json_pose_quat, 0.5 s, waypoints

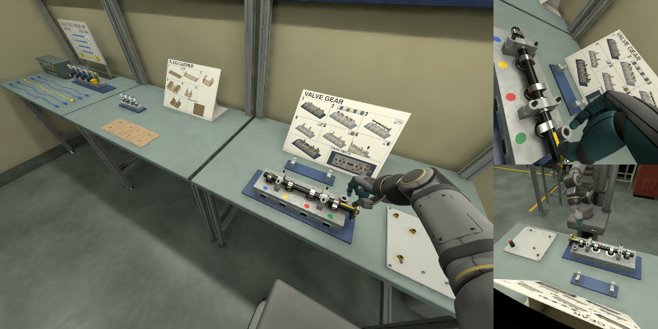R 429 73 148, 0 0 -100, 88 48 0, 11, tips 13 22 104, 13 57 105, 5 36 62. Base. Camera 10 199 597, 62 34 -71, 49 -87 0
{"arm": {"position": [0.429, 0.073, 0.148], "rotation": [0.001, -0.508, -0.861, -0.002], "gripper": 0.011, "thumb": [0.013, 0.022, 0.104], "index": [0.013, 0.057, 0.105], "middle": [0.005, 0.036, 0.062]}, "base": [0.000, 0.000, 0.000]}

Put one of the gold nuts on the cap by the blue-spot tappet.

{"arm": {"position": [0.413, -0.058, 0.107], "rotation": [0.000, -0.757, -0.654, 0.002], "gripper": 0.012, "thumb": [0.013, 0.021, 0.105], "middle": [0.006, 0.036, 0.062]}}
